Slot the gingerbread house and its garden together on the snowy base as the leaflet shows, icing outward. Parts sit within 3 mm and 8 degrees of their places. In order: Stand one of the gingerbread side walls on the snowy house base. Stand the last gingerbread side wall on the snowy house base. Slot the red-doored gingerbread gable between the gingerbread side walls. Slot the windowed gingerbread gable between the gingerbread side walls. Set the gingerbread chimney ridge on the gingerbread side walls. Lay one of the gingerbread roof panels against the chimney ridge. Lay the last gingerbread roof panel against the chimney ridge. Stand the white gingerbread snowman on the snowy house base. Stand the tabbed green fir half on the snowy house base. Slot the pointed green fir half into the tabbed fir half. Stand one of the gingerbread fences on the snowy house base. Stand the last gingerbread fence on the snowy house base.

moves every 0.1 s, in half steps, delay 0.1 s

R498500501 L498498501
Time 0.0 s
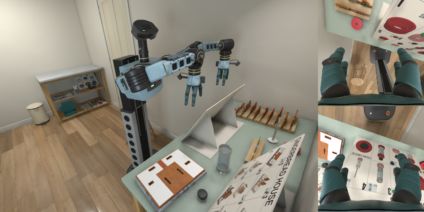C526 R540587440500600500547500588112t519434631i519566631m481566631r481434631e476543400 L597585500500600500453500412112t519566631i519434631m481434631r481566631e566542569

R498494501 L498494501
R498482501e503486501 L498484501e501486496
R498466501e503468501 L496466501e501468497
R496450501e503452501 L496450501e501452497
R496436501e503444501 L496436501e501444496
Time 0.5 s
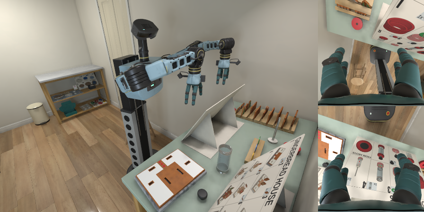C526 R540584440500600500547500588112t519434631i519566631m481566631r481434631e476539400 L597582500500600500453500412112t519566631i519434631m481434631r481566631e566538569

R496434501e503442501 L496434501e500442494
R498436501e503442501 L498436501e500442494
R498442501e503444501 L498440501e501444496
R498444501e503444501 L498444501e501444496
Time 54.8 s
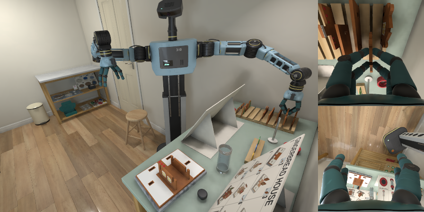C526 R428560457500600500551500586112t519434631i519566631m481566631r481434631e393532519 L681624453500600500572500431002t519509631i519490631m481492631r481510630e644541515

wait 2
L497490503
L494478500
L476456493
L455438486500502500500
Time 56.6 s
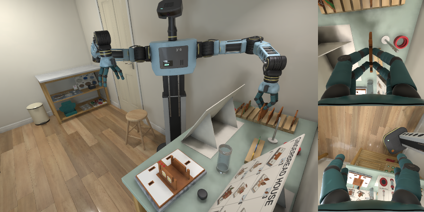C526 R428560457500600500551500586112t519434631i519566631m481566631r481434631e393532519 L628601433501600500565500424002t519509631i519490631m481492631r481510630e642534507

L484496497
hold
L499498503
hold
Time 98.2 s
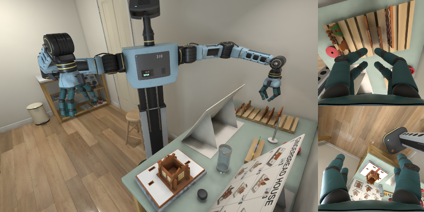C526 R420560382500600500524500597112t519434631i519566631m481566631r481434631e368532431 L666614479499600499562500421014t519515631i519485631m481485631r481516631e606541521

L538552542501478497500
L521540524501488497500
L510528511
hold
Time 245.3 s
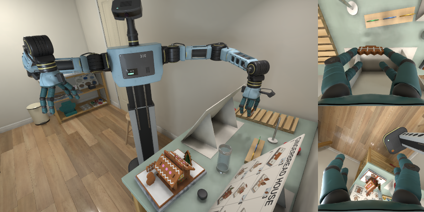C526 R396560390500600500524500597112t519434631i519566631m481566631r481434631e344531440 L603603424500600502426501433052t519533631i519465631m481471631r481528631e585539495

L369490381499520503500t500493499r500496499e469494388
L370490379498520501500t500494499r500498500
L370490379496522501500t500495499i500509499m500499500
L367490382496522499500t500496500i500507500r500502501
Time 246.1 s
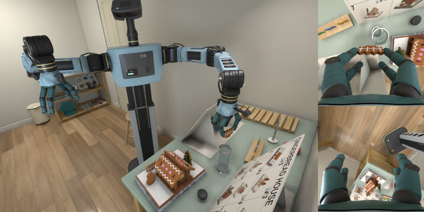C526 R396560390500600500524500597112t519434631i519566631m481566631r481434631e344532440 L558601384500600501412501452052t519533631i519465632m481472631r481527631e566539458

L331508477
L329518510496500501500t500496499i500508499m500501499r500498499
L333528538496496501500t500494499i500511499m500505499r500495499
L344544557496490501500t500492499i500513498m500506499r500494499
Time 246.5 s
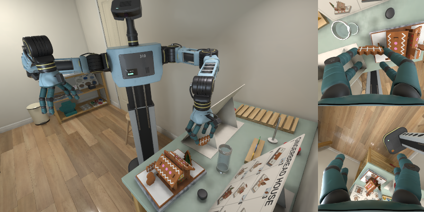C526 R395560390500600500524500597112t519434631i519566631m481566631r481434631e344532440 L529603380501600500411501454052t519533631i519465631m481471631r481528630e557540451

L360560567498486501500r500495499e476522487
L383576565498482501500t500494499i500510499m500501500r500499500e474528486
L407590556499482503500t500495499i500509499m500498500r500502500e472536487
L436596546499482503500t500496500i500507500m500496501r500504501
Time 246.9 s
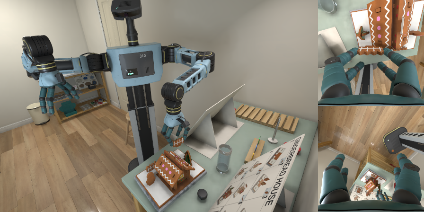C526 R395560390500600500524500597112t519434631i519566631m481566631r481434631e344532440 L506614389502600498415500447051t519533631i519465631m481476630r481524630e553545448

L460592531499484503500t500497500i500506500m500496501r500504501
L478580521498486501500m500496501r500504501
L489564512498490501500i500506499
L496548508500494500500m500499500r500501500
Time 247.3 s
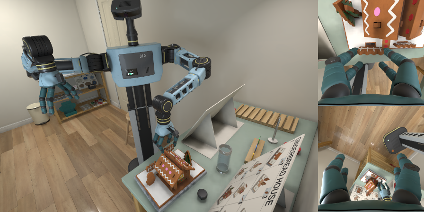C526 R396560390500600500524500597112t519434631i519566631m481566631r481434631e344531440 L499629394501600498420500439052t519533631i519465632m481472631r481528631e549551448

L499530504t500495500i500509499m500502500r500498500
L501516504t500494499i500510498m500504499r500496499
Lt500493499i500511499m500504499r500496499
Lt500494499i500509499m500502499r500498499
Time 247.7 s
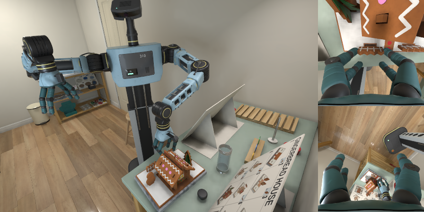C526 R395560390500600500524500597112t519434631i519566631m481566631r481434631e344531440 L499634394502600498422500438052t519533631i519465631m481473631r481526630e548553447

Lt500495499i500508499m500499500r500501500
Lt500496500i500507500m500497501r500503501
Lt500497500i500506500
Li500505500m500497501r500503501
Lm500498500
Li500506499
Li500507499m500501500r500499500
Lt500495499i500509498m500503499r500498499
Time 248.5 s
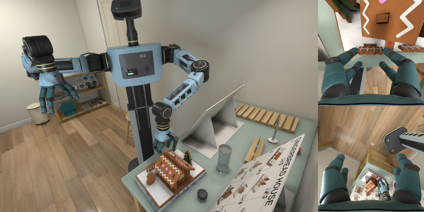C526 R395560390500600500524500597112t519434631i519566631m481566631r481434631e344531440 L499634394501600498422500438052t519533631i519465631m481471631r481528631e548553447

Lt500494499i500510499m500504499r500496499
Li500509499r500497499
Li500508499m500501500r500499500
L503500503t500495499i500507499m500498500r500501500
Lt500496500i500506500r500503501
Lt500497500m500497501
L503498503i500505500
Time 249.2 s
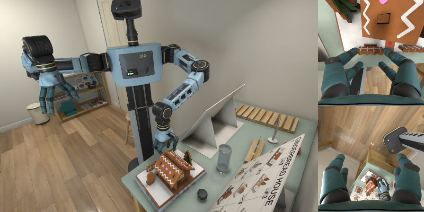C526 R395560390500600500524500597112t519434631i519566631m481566631r481434631e344531440 L499634394501600498422500438052t519533631i519465632m481472631r481528631e548553448

Lt500496499i500507499m500499500
Li500508499m500501500r500499500
Lt500495499m500502499r500498499
Li500509498
Lt500494500i500509499m500502500
L503498501503500501500
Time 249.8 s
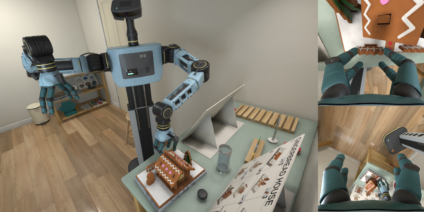C526 R395560390500600500524500597112t519434631i519566631m481566631r481434631e344531440 L499634394501600498422500438052t519533631i519465631m481473630r481526630e549553448

Li500508499
L503500501t500495499i500507499m500499500r500501500
L501502504t500496499i500506499m500498500r500502500
L501506504t500497499m500497500
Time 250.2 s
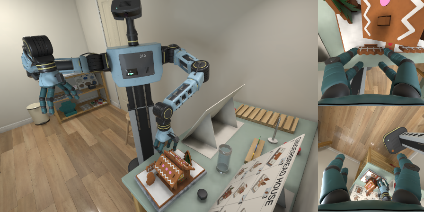C526 R395560390500600500524500597112t519434631i519566631m481566631r481434631e344531440 L499634394501600499422500438052t519533631i519465631m481473630r481527630e548554448

L501508504i500506500r500503501
L501508502i500507499m500499500r500501500
L501506502t500493500i500512499m500504500r500496500
Lt500491499i500514498m500508499r500492499
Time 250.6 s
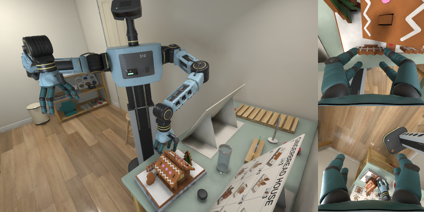C526 R395560390500600500524500597112t519434631i519566631m481566631r481434631e344531440 L499636394501600499422500438052t519533631i519465631m481472630r481528630e548554448

Li500515498
Lt500493499i500512498m500503499r500497499
Lt500494499i500509499m500498500r500502500
Lt500495499i500508499m500495501r500505501
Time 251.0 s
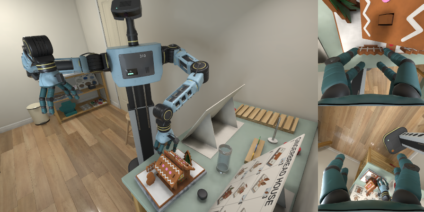C526 R395560390500600500524500597112t519434631i519566631m481566631r481434631e344531440 L499636394501600499422500438051t519533631i519465631m481477630r481522630e548554448

Lt500496499i500507499m500495501r500505501
Lt500497500i500506500m500495501r500505501
Li500505500
Lm500497500r500503500
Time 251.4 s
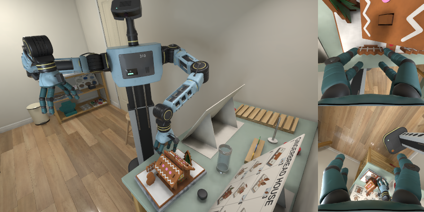C526 R395560390500600500524500597112t519434631i519566631m481566631r481434631e344531440 L499636394501600499422500438052t519533631i519465632m481471631r481529631e548554448

Lt500495500i500508499m500501500r500500499
Lt500494499i500510498m500503499r500497499
L501502504t500493499i500512498m500505499r500495499
L501506504i500511499
L501508504t500497500i500505500m500501500r500499500
Lt500501500i500499500m500497500r500503500
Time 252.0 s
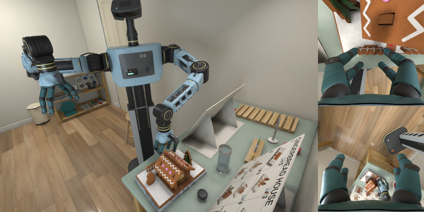C526 R395560390500600500524500597112t519434631i519566631m481566631r481434631e344531440 L499637394501600499422500438052t519533631i519465631m481475630r481525630e548555448

Lt500502500i500498500m500495501r500505501
Lt500504500i500496500m500493501r500507501
Lt500509500i500492500m500487501r500513501
Lt500507500
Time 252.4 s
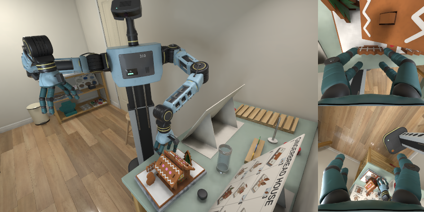C526 R395560390500600500524500597112t519434631i519566631m481566631r481434631e344531440 L499637394501600499422500438058t519536631i519462632m481470631r481530631e548555448

Lt500504500i500498500m500491500r500509500
hold
L503486501
L503462501
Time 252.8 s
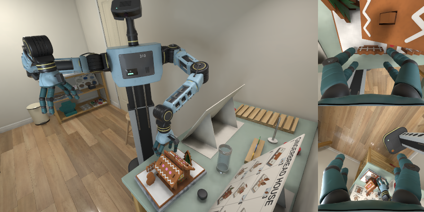C526 R395560390500600500524500597112t519434631i519566631m481566631r481434631e344531440 L499637394501600499422500438067t519542631i519458632m481460631r481540631e548555448

L501428504
L498394507
L495382510
L494386513
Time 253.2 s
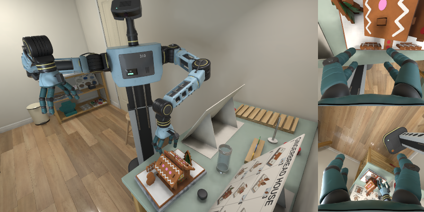C526 R396560390500600500524500597112t519434631i519566631m481566631r481434631e344531440 L499625395501600499422500438067t519542631i519459632m481459631r481540631e551548448

L494408513
L495434510
L496460508
L499478504
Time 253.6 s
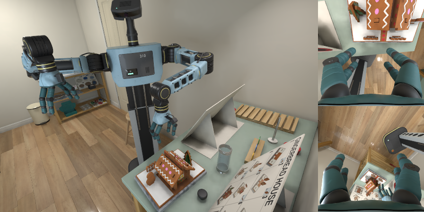C526 R395560390500600500524500597112t519434631i519566631m481566631r481434631e344531440 L498610396501600499422500438067t519542631i519459632m481459631r481540631e553542448

hold
hold
hold
hold
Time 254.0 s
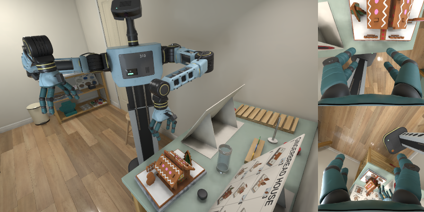C526 R396560390500600500524500597112t519434631i519566631m481566631r481434631e344531440 L498608396501600499422500438067t519542631i519459632m481459631r481540631e553542448

hold
hold
hold
hold
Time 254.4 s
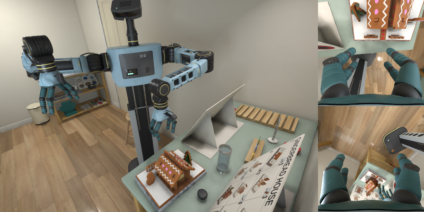C526 R395560390500600500524500597112t519434631i519566631m481566631r481434631e344531440 L498608396501600499422500438067t519542631i519459632m481459631r481540631e553542448

hold
hold
hold
hold
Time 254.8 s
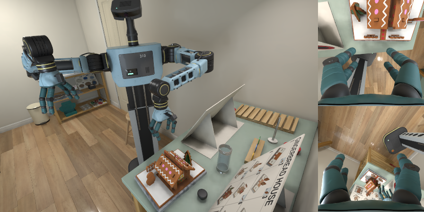C526 R395560390500600500524500597112t519434631i519566631m481566631r481434631e344531440 L498608396501600499421500438067t519542631i519459632m481459631r481540631e553542448

done
